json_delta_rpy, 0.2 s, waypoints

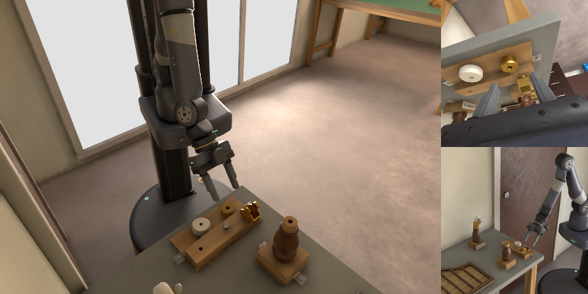R 471 -15 76, 57 14 -81, -26 97 -1, 58. Base. Camera 950 -252 644, -71 33 -62, 43 90 -1

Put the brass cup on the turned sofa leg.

{"arm": {"position": {"x": -0.1, "y": 0.3, "z": -8.0}, "rotation": {"roll": -0.1, "pitch": 0.8, "yaw": 0.8}}}
